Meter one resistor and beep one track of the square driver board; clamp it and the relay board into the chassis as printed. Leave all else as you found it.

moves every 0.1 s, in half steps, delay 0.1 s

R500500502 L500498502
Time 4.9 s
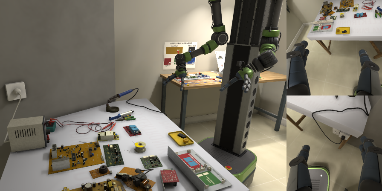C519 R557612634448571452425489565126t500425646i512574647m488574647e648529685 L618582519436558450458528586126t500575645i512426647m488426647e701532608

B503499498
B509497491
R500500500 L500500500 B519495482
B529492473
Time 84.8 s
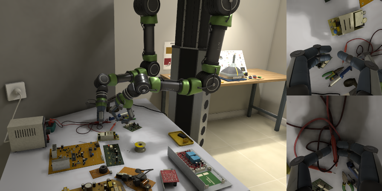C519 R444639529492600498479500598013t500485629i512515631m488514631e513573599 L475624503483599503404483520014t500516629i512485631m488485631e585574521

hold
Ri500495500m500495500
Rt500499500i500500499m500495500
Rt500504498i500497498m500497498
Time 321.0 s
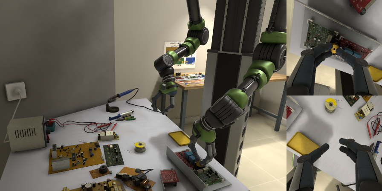C519 R524606501466591477412477542025t500478645i512521646m488521647e581521581 L558626428500600499439501579007t500512644i512488646m488488646e626533468

L500500502502640500500
L500500502502640500500
L500500502502642500500
L500500502501642498500
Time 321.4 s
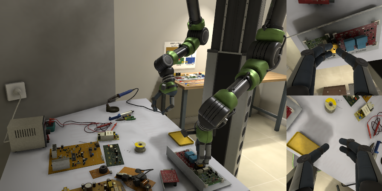C519 R524606501466591477412477542025t500478645i512521646m488521647e581521581 L558626428500600499506501600007t500512644i512488646m488488646e616530460

L500500502501642498500
L502500501501618498500
L502500501501578498500
hold
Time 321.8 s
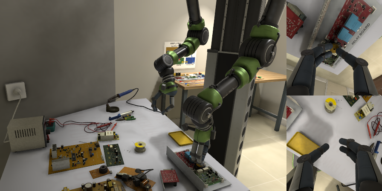C519 R524606501466591477412477542025t500478645i512521646m488521647e581521581 L558626428500600500572501570007t500512644i512488645m488488646e608528458

L503500503500516500500
hold
hold
hold
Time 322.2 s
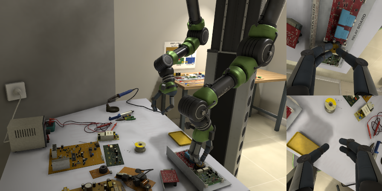C519 R524606501466591477412477542025t500478645i512521646m488521647e581521581 L558626428500600500583500556007t500512644i512488645m488488646e607528459

Lt500490495i500508496m500509496
L503502503500492498500t500496498i500503498m500503498
L503502503500454500500t500504501i500497500m500497500
L503500503500408500500t500506502i500495501m500495501
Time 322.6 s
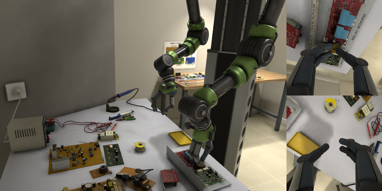C519 R524606501466591477412477542025t500478645i512521646m488521647e581521581 L558626428500600500582500557008t500512643i512487645m488488645e607528459

L502500501500370500500t500507503i500494502m500494502
L500500502502352500500t500508503i500496502m500496501
L500500502502344501500t500506502i500499501
L500498502502344501500
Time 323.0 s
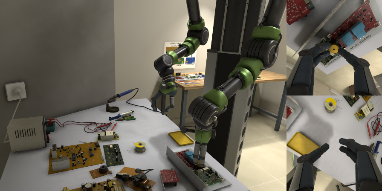C519 R524606501466591477412477542025t500478645i512521646m488521647e581521581 L558626428500600499531501595020t500519646i512482647m488482647e611529459

L500498502500344502500t500501500
L502498501500344502500t500498499
L500498502500344502500
L502498500500344502500t500498499
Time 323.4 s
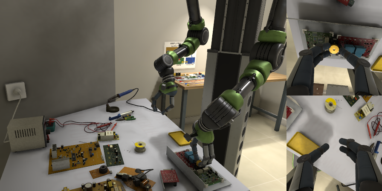C519 R524606501466591477412477542025t500478645i512521646m488521647e581521581 L558626428501600499450501587021t500520646i512483647m488482647e622532465

L502498500500344502500
L502498500500346502500t500499500
L502498500499360502500
L500498500499378502500t500499500
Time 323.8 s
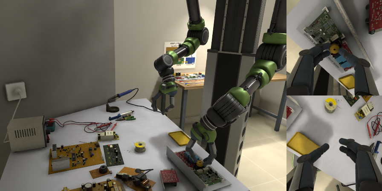C519 R524606501466591477412477542025t500478645i512521646m488521647e581521581 L558626428502600501402501521020t500520646i512483647m488482647e633534474

L500498500497394503500
L498498500499424502500t500498500
L498498500499454502500
hold
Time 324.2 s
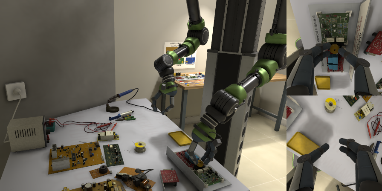C519 R524606501466591477412477542025t500478645i512521646m488521647e581521581 L559626428501600500405501468020t500519646i512483647m488482647e638534479

L498500500
hold
hold
Lt500497500i500503500m500503500
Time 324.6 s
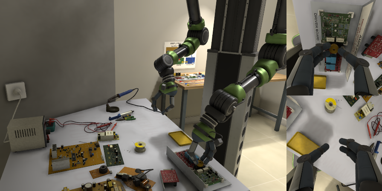C519 R524606501466591477412477542025t500478645i512521646m488521647e581521581 L558626428500600500407500463018t500518646i512483647m488482647e639534479

L500500500500506500500t500495500i500506500m500505500
L502500501500530500500t500499500m500505500
L502500501500558500500t500497499i500502499m500502499
L500500502500582500500t500494497i500503498m500503498
L499500502500606500500t500492497i500504498m500504498
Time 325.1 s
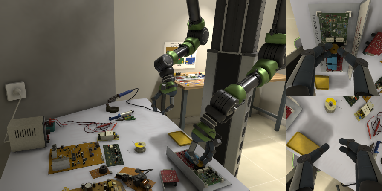C519 R524606501466591477412477542025t500478645i512521646m488521647e581521581 L558626428501600500404501474013t500517646i512487647m488486647e638534479

L499500504500628502500t500492498
L501502504500644502500t500494498i500504499m500504499
L501502504502652501500t500494498m500504499
L501502504502656501500t500494498i500505498m500505499
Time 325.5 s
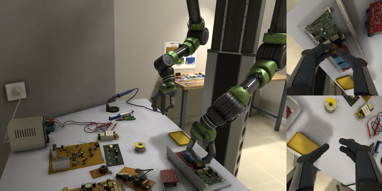C519 R524606501466591477412477542025t500478645i512521646m488521647e581521581 L558626428501600499406501534007t500512644i512488646m488487646e633534474

L501502504502658500500t500493497i500506498m500506498
L503502503502658500500t500492497i500507498
L503502503501658498500i500507497m500507497
L502502501501656498500t500490496i500508497m500508497
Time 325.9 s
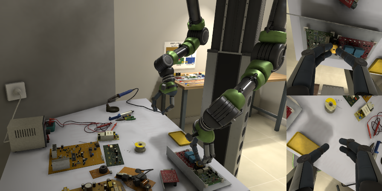C519 R524606501466591477412477542025t500478645i512521646m488521647e581521581 L558626428499600499462501592007t500512644i512488646m488487646e622532465

L504502501501656498500
L504502501501656498500t500489495i500509496m500509496
L504500501500654498500
L504500501500620498500t500487495i500511496m500511496
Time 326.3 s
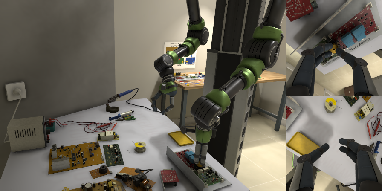C519 R524606501466591477412477542025t500478645i512521646m488521647e581521581 L558626428499600500542501591007t500512644i512488646m488487646e612529459

L502500501499576496500
L500500500500474500500t500486493i500512495m500512495
L500500500
hold
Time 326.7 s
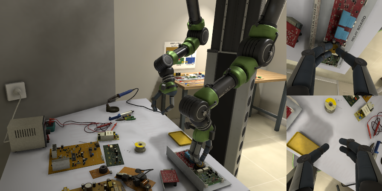C519 R524606501466591477412477542025t500478645i512521646m488521647e581521581 L558626428500600500579500561007t500511644i512488646m488487646e608528459

L502500500
hold
Lt500482491i500515493m500515493
Lt500481491m500516493
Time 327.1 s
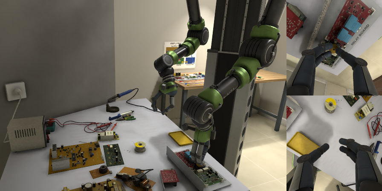C519 R524606501466591477412477542025t500478645i512521646m488521647e581521581 L558626428499600500565501576007t500512644i512488646m488487646e609528458

Lt500480490i500516493
Li500517492m500517492
L502500500500502500500t500479489m500518492
L502500500500514500500
L502500500500524500500t500478488i500519491m500519492
L502500500500534500500t500477487m500520491
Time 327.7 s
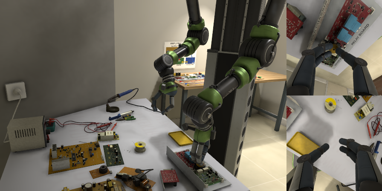C519 R524606501466591477412477542025t500478645i512521646m488521647e581521581 L558626428499600500568501574007t500512644i512488646m488487646e609528458

L502500500500538500500
L502500500500540500500t500475486i500520490m500521490
L502500500500540500500
L502500500500540500500t500474485i500522489m500522490
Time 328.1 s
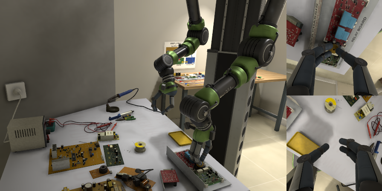C519 R524606501466591477412477542025t500478645i512521646m488521647e581521581 L558626428499600501580501559007t500512644i512488646m488487646e608528459

L502500500500536500500
Lt500473484m500523489
Lt500472483i500523488m500524488
hold
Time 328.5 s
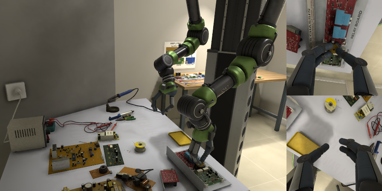C519 R524606501466591477412477542025t500478645i512521646m488521647e581521581 L558626428499600501589501545007t500512644i512488646m488487646e607528459

hold
Li500524487
Lt500479488i500517491m500517492
Lt500500498i500498498m500499498
Lt500519501i500482500m500484500
Lt500523502i500478501m500480501
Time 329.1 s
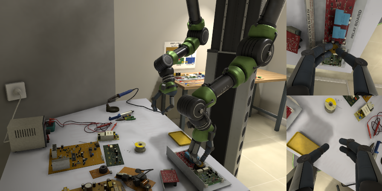C519 R524606501466591477412477542025t500478645i512521646m488521647e581521581 L558626428499600501590500544008t500512643i512487645m488486645e607528459

Lt500522502m500481501
Lt500510501m500490501
Li500497500m500497500
hold
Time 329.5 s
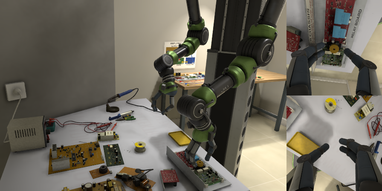C519 R524606501466591477412477542025t500478645i512521646m488521647e581521581 L558626428499600501590500544051t500535646i512467647m488467647e607528459

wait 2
L502494501
L502488501
L502478501497496505500
L502468501494492510500
L503460503488482519500
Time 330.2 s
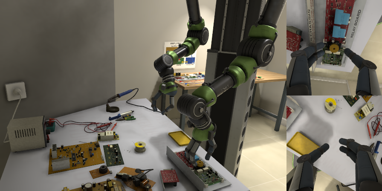C519 R524606501466591477412477542025t500478645i512521646m488521647e581521581 L558625428499600501590501544051t500535646i512467647m488467647e608528460

L505454503486476526500
L512454505487468528500
L517456504490462527500
L524458504496456524500
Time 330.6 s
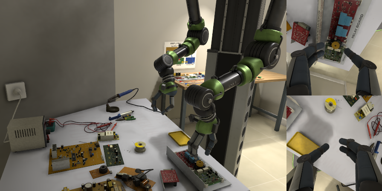C519 R524606501466591477412477542025t500478645i512521646m488521647e581521581 L558618428488599494584514553051t500535646i512467647m488467647e619532466

L528460503499452521500
L532462502502452518500
L533464502504450517500
L533464502506452515500
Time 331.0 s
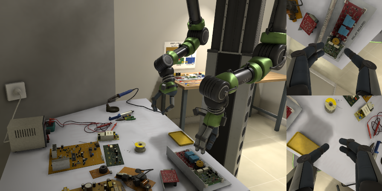C519 R524606501466591477412477542025t500478645i512521646m488521647e581521581 L562612429478597488566524571051t500535646i512467647m488467647e630533473

L534464504506450515500
L534464504506450515500
L536464503506450517500
L536464503506452517500
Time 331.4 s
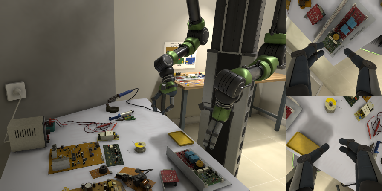C519 R524606501466591477412477542025t500478645i512521646m488521647e581521581 L567606429474595484543526587051t500535646i512467647m488467647e638534479

L533464502506452517500
L530466503504456516500
L525472502503462512500
L519480501502474508500
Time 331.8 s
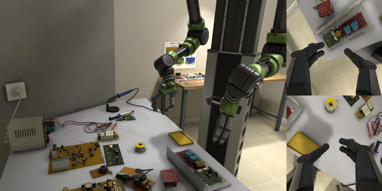C519 R524606501466591477412477542025t500478645i512521646m488521647e581521581 L572601429470593480517526595051t500535646i512467647m488467647e644533486

hold
hold
hold
L500500502
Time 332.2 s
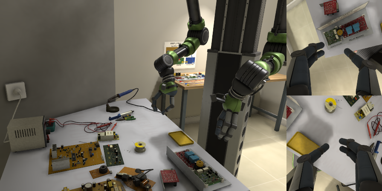C519 R524606501466591477412477542025t500478645i512521646m488521647e581521581 L574598429470593477505525597051t500535646i512467647m488467647e646532489

hold
hold
hold
hold
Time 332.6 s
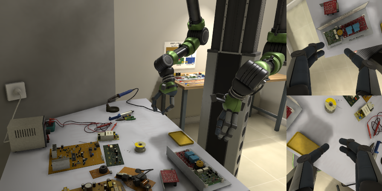C519 R524606501466591477412477542025t500478645i512521646m488521647e581521581 L574598429470593477505525597051t500535646i512467647m488467647e646532489

hold
hold
hold
hold
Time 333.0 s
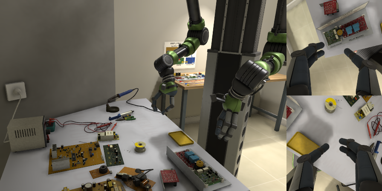C519 R524606501466591477412477542025t500478645i512521646m488521647e581521581 L574598429470593477505525597051t500535646i512467647m488467647e646532489

done
